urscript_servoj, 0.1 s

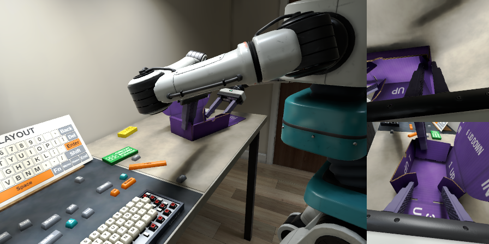R joints 53 44 -64 80 -60 58 -76, 518 -90 38, 5 85 -53, 100 -5 0, 72. L joints 70 33 -74 107 -118 90 -114, 495 104 57, 27 -6 -96, 6 100 -5, 19. Torso joints 328. Base. Camera -109 683 367, 69 -64 -33, -69 -72 -4
servoj([0.9169, 0.7746, -1.1093, 1.3995, -1.0415, 1.0174, -1.3240]) # right
rq_move(113) # right
servoj([1.2242, 0.5742, -1.2959, 1.8617, -2.0672, 1.5714, -1.9831]) # left
rq_move(216) # left
set_torso([0.328])
set_base([0.000, 0.000, 0.0000])

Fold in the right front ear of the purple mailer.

servoj([0.9193, 0.7581, -1.1214, 1.4214, -1.0640, 0.9809, -1.2865]) # right
rq_move(75) # right
servoj([1.2184, 0.5764, -1.2978, 1.8567, -2.0634, 1.5657, -1.9886]) # left
rq_move(236) # left
set_base([0.000, 0.000, 0.0002])
